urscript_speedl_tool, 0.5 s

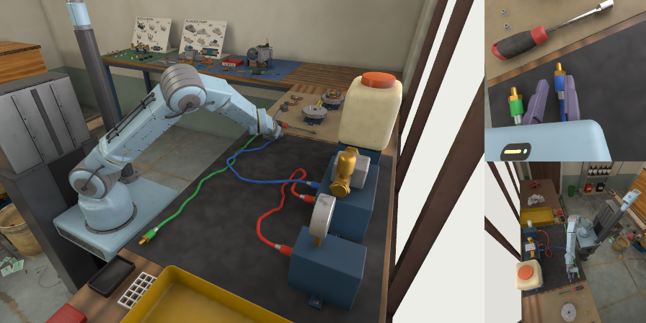R 143 524 989, 51 59 63, 78 0 -63, 27. Base. Camera 1405, -1 55 83, 100 1 0

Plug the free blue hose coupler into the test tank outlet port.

speedl(in_tool([-0.017, -0.006, 0.020, -0.01, 0.00, 0.01]), a=5)
rq_move(174)
set_base([0.000, 0.000, 0.000])
